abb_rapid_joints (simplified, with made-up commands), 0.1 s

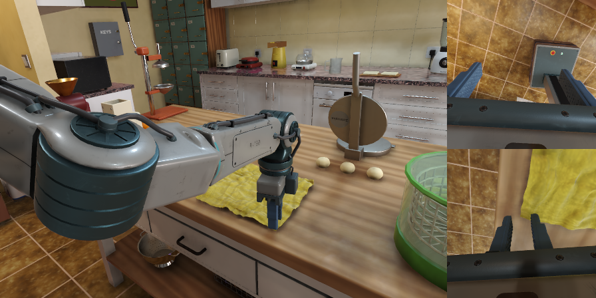R joints -4 66 77 67 -81 -101, 424 -706 35, 0 0 -100, 100 -1 0, 26. L joints -19 144 123 130 -47 26, 451 377 336, 0 0 -100, 0 -100 0, 110. Torso joints 858. Camera -95 -826 427, 84 38 -38, 38 -92 -6
T_ROB_R: MoveAbsJ [-4.1,65.9,77.3,67.0,-80.7,-100.9], v10, fine, tool0;
T_ROB_R: g_MoveTo 25.7;
T_ROB_L: MoveAbsJ [-19.2,143.6,122.5,129.5,-46.6,26.1], v10, fine, tool0;
T_ROB_L: g_MoveTo 110.0;
Set_torso [857.8];

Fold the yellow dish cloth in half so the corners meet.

T_ROB_R: MoveAbsJ [0.0,68.0,79.3,67.8,-84.9,-96.8], v200, fine, tool0;
T_ROB_L: MoveAbsJ [-19.4,143.7,122.3,129.7,-46.5,25.9], v10, fine, tool0;
